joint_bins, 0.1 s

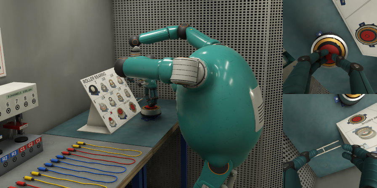R joints 115 61 -105 78 115 -79 -42, 550 -264 172, 0 -1 -100, 26 97 -1, 60, tips 0 -39 138, 12 38 139, -12 38 139. L joints 100 15 -76 86 -91 87 61, 381 -120 81, 0 0 -100, 87 -50 0, 7, tips 0 12 145, 12 -11 146, -12 -12 147. Torso joints 475. Base. Camera -477 1485 577, 48 -84 -24, -87 -49 -3

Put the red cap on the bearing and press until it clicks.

128 128 128 128 128 128 128 122 128 128 128 128 128 128 128 128 128 128 128 128 128 128 128 128 0 128 128 128 128 128 128 128 128 128 128 128 128 128
